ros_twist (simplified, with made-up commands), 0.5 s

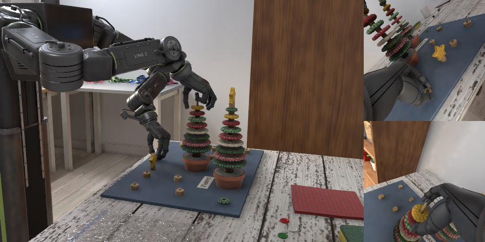R 553 -7 209, -11 31 -94, 94 34 0, 50, tips 12 8 105, 20 70 105, 5 71 106, -8 34 51, -18 34 46. L 406 30 22, -1 -12 -99, -94 35 -3, 9, tips 13 -28 105, 20 -49 106, 5 -50 106, -8 -34 54, -18 -33 48. Base. Camera 843 -1085 409, -29 93 -22, 95 30 1

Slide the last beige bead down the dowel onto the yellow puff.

right_twist: {linear: {x: 0.031, y: -0.102, z: 0.016}, angular: {x: -0.04, y: -0.01, z: -0.03}}
right_gripper: {position: 0.040}
right_thumb: {thumb_x: 0.000, thumb_y: 0.009, thumb_z: 0.000}
right_index: {index_x: 0.000, index_y: -0.011, index_z: 0.000}
right_middle: {middle_x: 0.000, middle_y: -0.012, middle_z: 0.000}
right_ring: {ring_x: 0.000, ring_y: -0.001, ring_z: 0.009}
right_little: {little_x: 0.000, little_y: -0.002, little_z: 0.004}
left_twist: {linear: {x: 0.016, y: -0.005, z: 0.080}, angular: {x: 0.00, y: 0.00, z: 0.00}}
left_gripper: {position: 0.000}
left_thumb: {thumb_x: 0.000, thumb_y: 0.000, thumb_z: 0.000}
left_index: {index_x: -0.001, index_y: 0.004, index_z: -0.003}
left_middle: {middle_x: 0.000, middle_y: 0.000, middle_z: 0.000}
left_ring: {ring_x: 0.000, ring_y: 0.000, ring_z: -0.003}
left_little: {little_x: 0.000, little_y: 0.000, little_z: -0.003}
cmd_vel: {linear: {x: 0.000, y: 0.000}, angular: {z: 0.000}}
